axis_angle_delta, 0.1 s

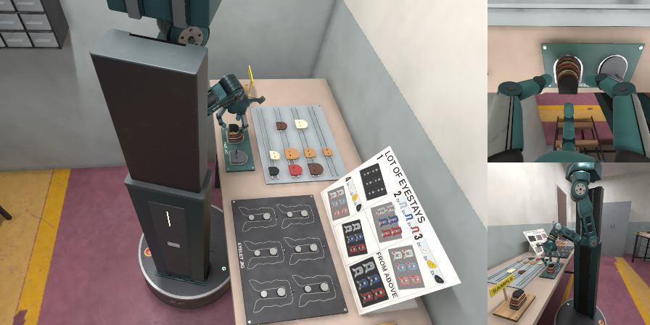R 233 -129 84, 0 0 -100, -98 20 0, 59, tips 0 -39 153, 33 19 153, -32 19 153. Base. Camera -618 -240 979, 60 4 -80, 19 -98 10

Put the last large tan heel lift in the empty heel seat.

position: -0.1 -0.8 1.2; gripper: 6.4; thumb: 0.0 -0.1 0.0; index: 0.2 0.1 0.0; middle: -0.2 0.1 0.0
base: 0.0 0.0 0.0
